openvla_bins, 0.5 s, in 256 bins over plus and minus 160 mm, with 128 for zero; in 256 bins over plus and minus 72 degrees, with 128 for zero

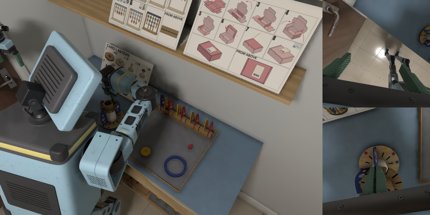R -290 -50 1358, 0 65 76, 81 45 -38, 3. L -748 -228 1104, -1 65 76, 97 20 -16, 110. Base. Camera 1157, 0 -65 -76

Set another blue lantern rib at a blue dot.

129 129 128 128 128 128 41 128 128 128 128 128 128 255 128 128 128
